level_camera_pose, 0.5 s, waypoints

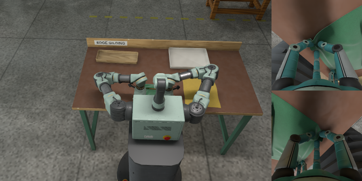R 231 1345 1023, 0 100 0, -7 0 -100, 20, tips 0 -14 147, 15 9 146, -19 11 147. L 40 1345 1033, 1 100 0, 7 0 100, 21, tips 0 13 147, 14 -9 146, -23 -13 147. Base. Camera 1360, 0 77 64, 100 -1 0
R558836506500600500493500400020t500500500i500500500m500500500 L510836508501600500507500600021t500500500i500500500m500500500 B500500500

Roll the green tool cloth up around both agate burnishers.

R558837507500600500493500400010t500510500i494496500m499500500 L510837510500600500507500600011t500490500i494504500m500501500
